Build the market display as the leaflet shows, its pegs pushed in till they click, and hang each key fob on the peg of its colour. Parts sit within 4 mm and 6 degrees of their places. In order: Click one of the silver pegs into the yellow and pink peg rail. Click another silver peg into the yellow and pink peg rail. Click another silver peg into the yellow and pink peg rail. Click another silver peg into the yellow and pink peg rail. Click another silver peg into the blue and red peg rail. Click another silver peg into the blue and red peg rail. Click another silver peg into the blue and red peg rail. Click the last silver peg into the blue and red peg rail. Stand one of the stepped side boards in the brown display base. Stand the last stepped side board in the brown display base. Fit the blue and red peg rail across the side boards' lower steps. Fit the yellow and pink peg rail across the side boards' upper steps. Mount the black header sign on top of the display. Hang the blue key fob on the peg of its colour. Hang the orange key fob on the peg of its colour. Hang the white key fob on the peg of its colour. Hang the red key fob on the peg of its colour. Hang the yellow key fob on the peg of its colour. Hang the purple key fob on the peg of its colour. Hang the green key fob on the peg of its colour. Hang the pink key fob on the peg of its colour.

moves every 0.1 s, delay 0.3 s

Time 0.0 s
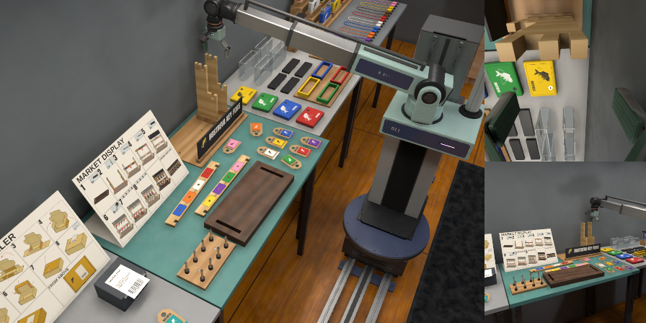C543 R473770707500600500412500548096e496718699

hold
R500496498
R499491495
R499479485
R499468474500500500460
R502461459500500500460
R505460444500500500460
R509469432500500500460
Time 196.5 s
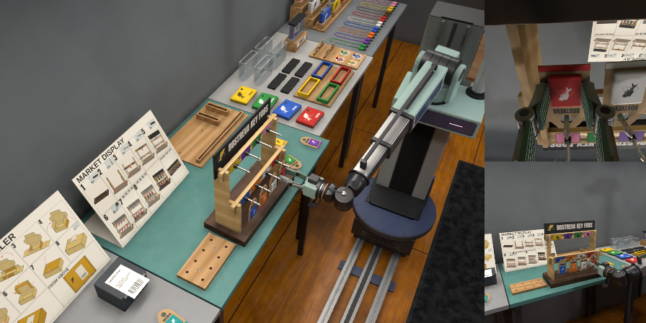C543 R543812563414500552448500414035e607804552

hold
hold
R506500496
R513500493
R525500488500500499500
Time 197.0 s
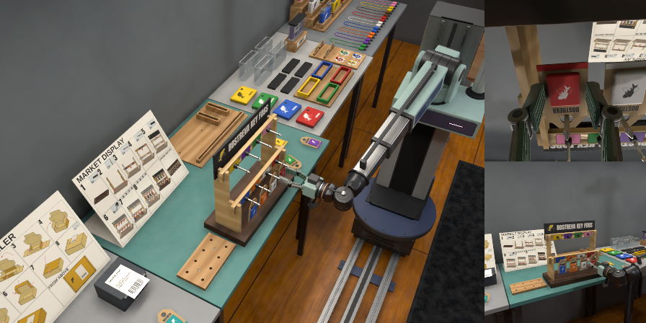C543 R543812563414500552448499414045e606804552

R533499488499500497500
R534498497495500489500
R529496511490500481503
R521493532486500474500
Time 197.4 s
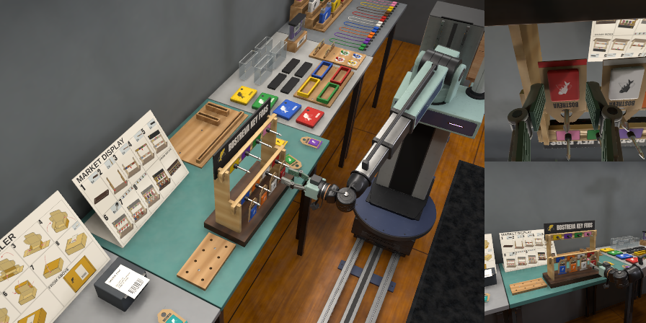C543 R546812562414501552448500414045e609804551

R513492549484499470500
R505490563483499469500
R499490572483499469500
R493491577483499471500
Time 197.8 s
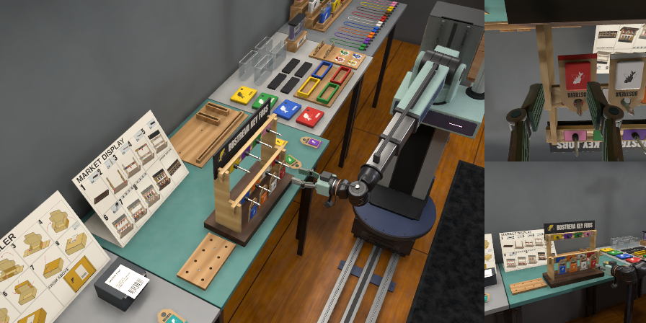C543 R555811563416518551448501415048e617794553

R489494578484500472500
R486498578484500472500
R483503577484500472500
R481509576483500471500
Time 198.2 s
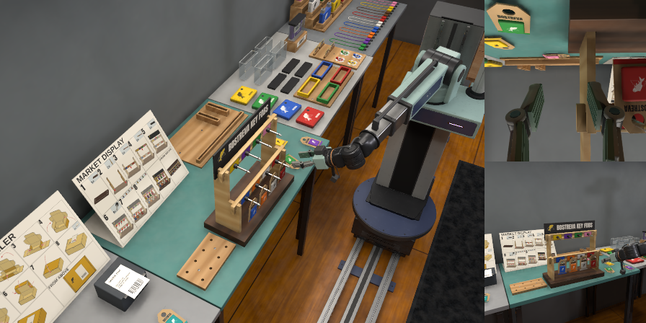C543 R556808584428553544449503414048e614774577

R480515573481500470500
R480521567480500469500
R480524560480500469500
R483524549481500470500
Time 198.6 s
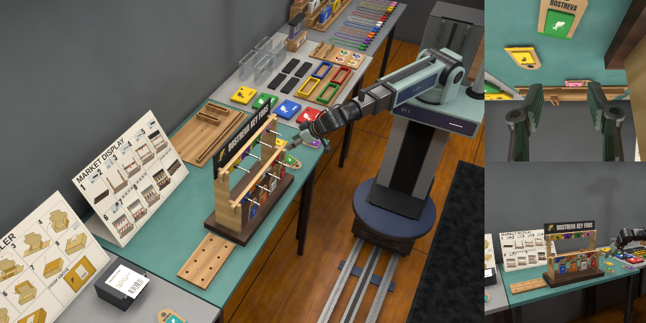C543 R551808608448579533450503413048e602762603

R485522538483499473500
R490518527487499479500
R492514519490500485500
R496510512494500490500
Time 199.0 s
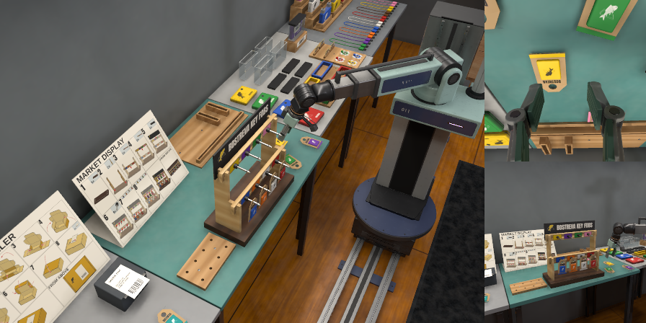C543 R545815628477596514451501413048e581760628

R497507508
R499505504498500497500
hold
R500501500
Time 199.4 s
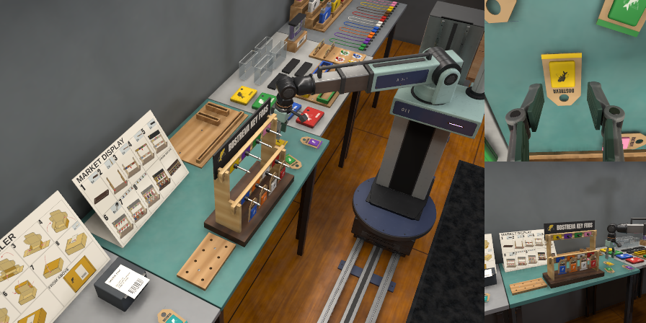C543 R542820636497600501451500413048e568762640

hold
hold
R500504500501500500500
R500510500501500499500
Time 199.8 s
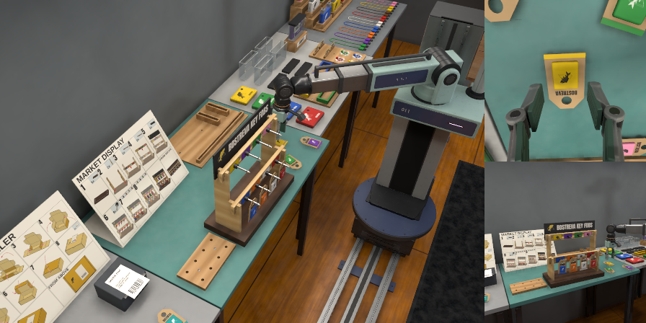C543 R541821637500600499451499413048e566763641

R499518500
R499523500
R499522500
R500519500
R500513500
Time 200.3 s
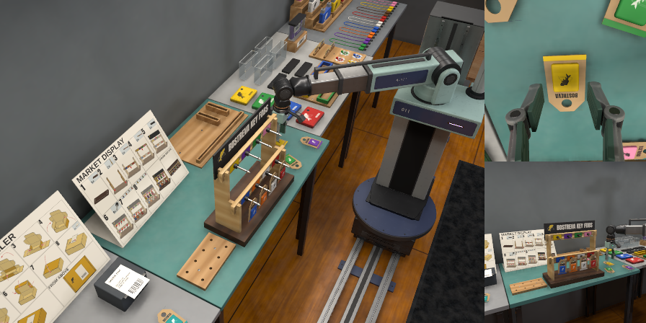C543 R541824637500600500451500413048e566765641

R500509500
hold
hold
hold
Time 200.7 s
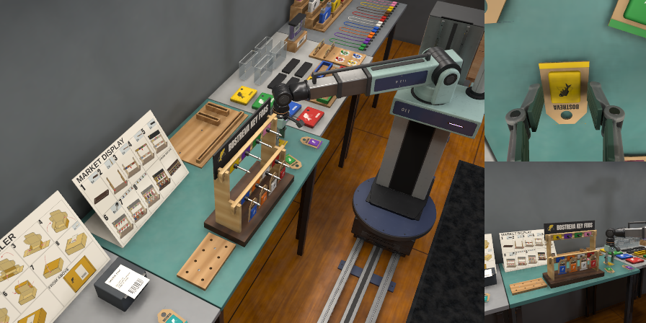C543 R541830637501600500451501413048e565771641

R500500500500500500480
hold
hold
hold
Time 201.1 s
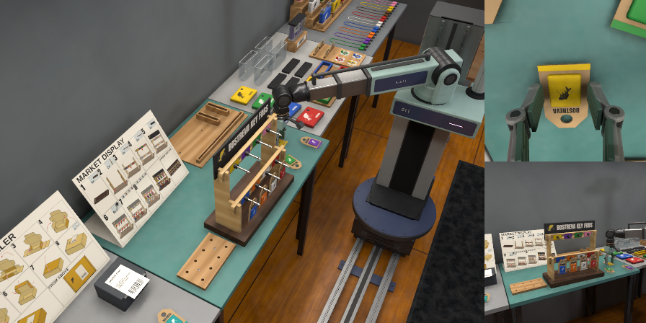C543 R541831637501600500451501413048e565772641

hold
hold
hold
R500500500500500500504
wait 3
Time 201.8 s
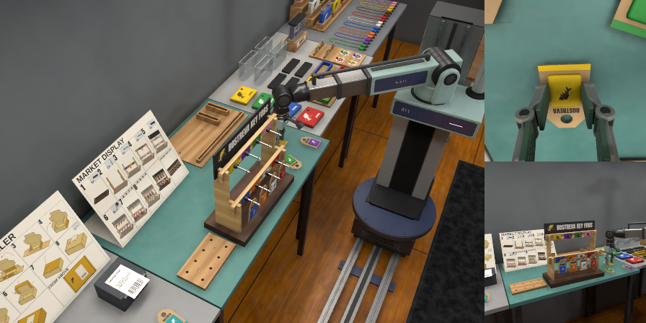C543 R541831637501600500451501413035e565772641

hold
R500494500
R501487499
R502475496501500502500
R505465491503499504500
R509454481507498509500
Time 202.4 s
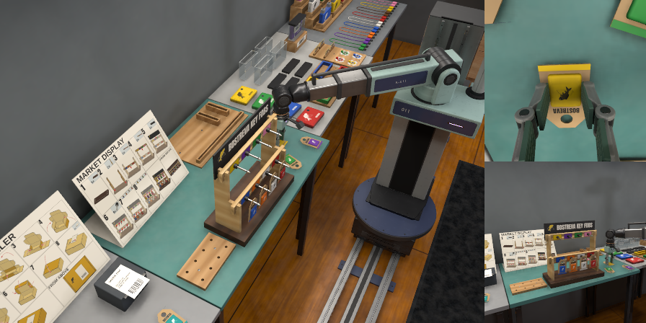C543 R541831637501600500451501413035e565772641

R515447470510497514500
R518445459513497519500
R520446451514497522500
R520450445515497523500
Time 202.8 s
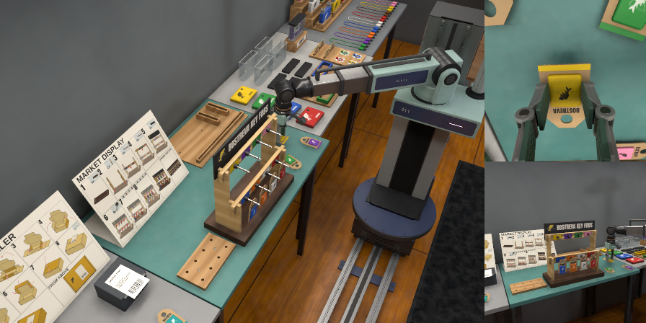C543 R542822634497600503452501412035e568764638

R519454440514497523500
R517458436514497523500
R514462432513497522500
R509467429512497522500
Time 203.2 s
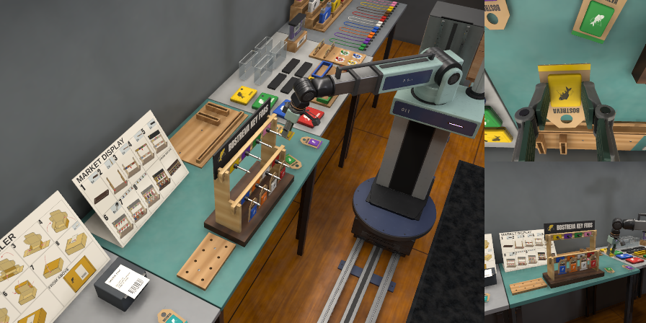C543 R548805621476596517454504411035e585752620

R505472427511498521500
R500477425511498521500
R495482423510498520500
R490486423510498520500
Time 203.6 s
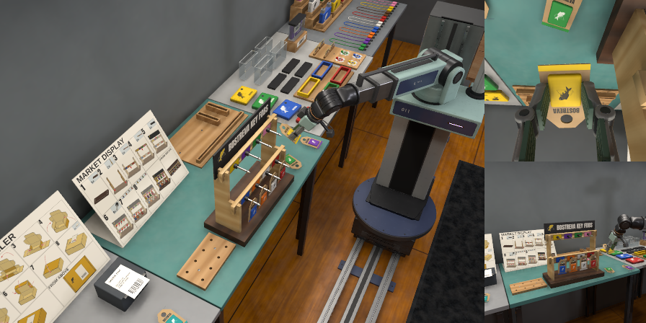C543 R553792600454584529456507411035e600747598

R486490423510498520500
R482493424509499520500
R478495424509499519500
R473496425508499519500
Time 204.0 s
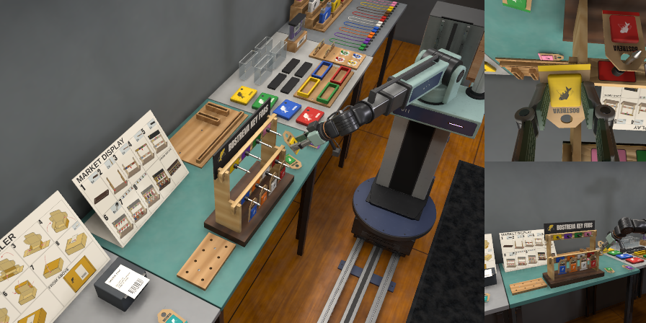C543 R552786577436568537456507411035e606749573

R469497427509499519500
R464497430508500520500
R459497433509501521500
R454495436508502522500
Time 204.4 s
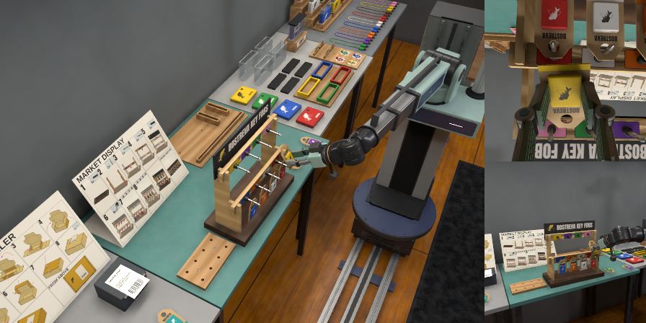C543 R545784554424549542455507411035e605756549

R450493442509502522500
R450491452508503521500
R453491463507503519500
R462493476505503514500
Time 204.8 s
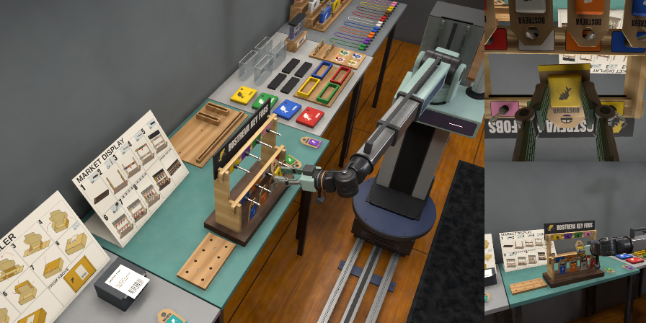C543 R534783532416527547453505412035e596766526

R471494486503502510500
R482496495
R489498499
R495500500501500501500
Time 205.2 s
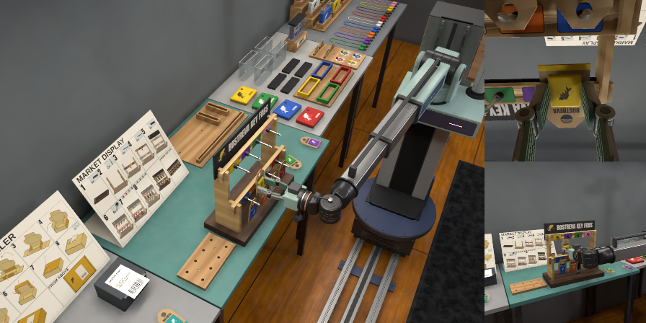C543 R519780519414505551449502414035e583775510

hold
R499500500
hold
hold
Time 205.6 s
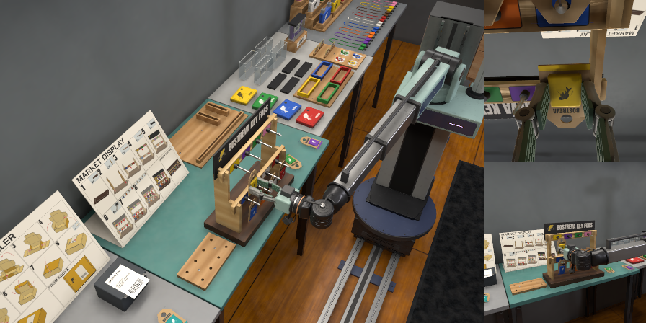C543 R514779518414501552448500414035e578776508

R498499502
R497498503499500500500
R493498506
R490498507
R487498509
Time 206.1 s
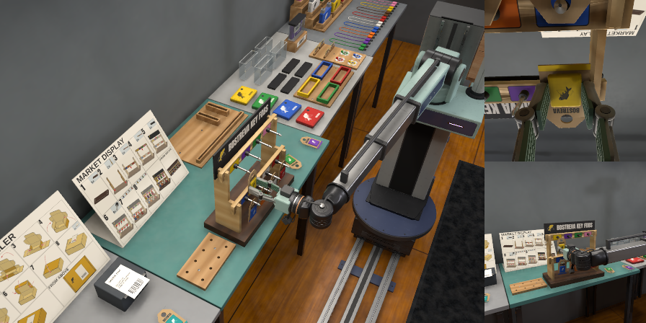C543 R514779518414500552448501414035e578777508

R485499510
R485500510
R487501508
R490502506500500501500
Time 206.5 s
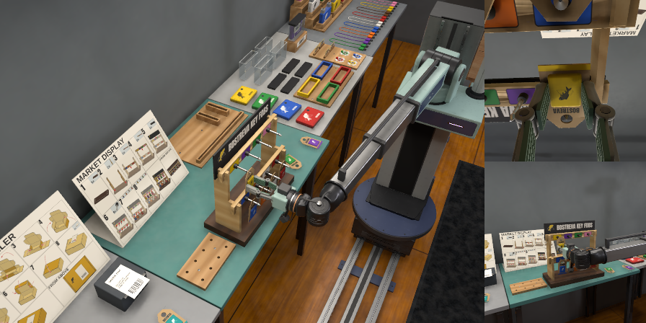C543 R511779520414501552448500414035e575776509

R494502504
hold
R498501501500500500510
hold
